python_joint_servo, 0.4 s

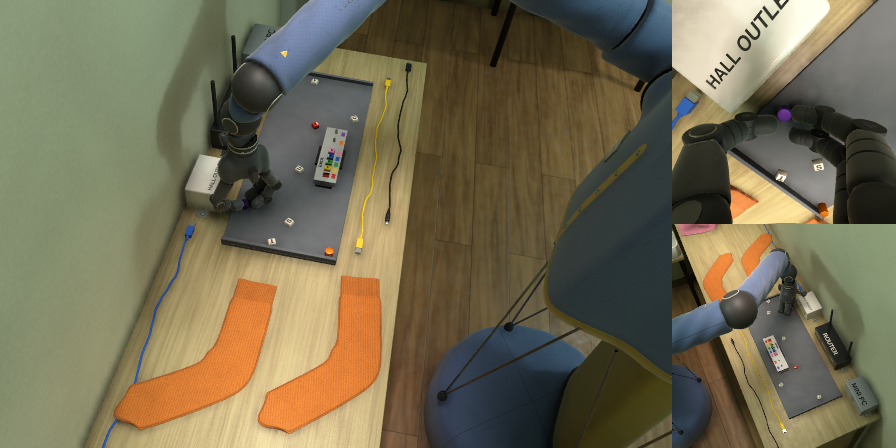R joints 108 -4 -124 80 -58 23 -64, 807 182 25, 0 0 -100, -50 -86 0, 13, tips 0 -18 158, 15 17 160, -15 17 160. Torso joints 564. Camera 315 925 1098, 22 -58 -79, -89 -44 8
arm.servo_j([1.888, -0.077, -2.173, 1.389, -1.006, 0.409, -1.125])
arm.gripper.move(0.013)
arm.move_thumb(0.000, -0.018, 0.158)
arm.move_index(0.015, 0.017, 0.160)
arm.move_middle(-0.015, 0.017, 0.160)
torso.move(0.564)

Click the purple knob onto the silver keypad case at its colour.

arm.servo_j([1.884, -0.077, -2.174, 1.388, -1.003, 0.405, -1.125])
arm.gripper.move(0.009)
arm.move_thumb(0.000, -0.019, 0.159)
arm.move_index(0.015, 0.015, 0.160)
arm.move_middle(-0.015, 0.009, 0.160)
